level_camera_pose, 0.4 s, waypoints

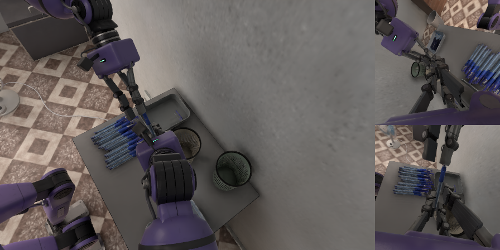R -42 561 252, -19 73 65, 90 -14 42, 9. L -88 504 311, 40 67 -63, -82 57 9, 4. Camera 1347, 7 88 47, 100 -8 0
R490640313481573565590486542009 L478626328540567437418557509004

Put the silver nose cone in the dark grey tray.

R490640313481573565590486542000 L480625329540567437416499445004
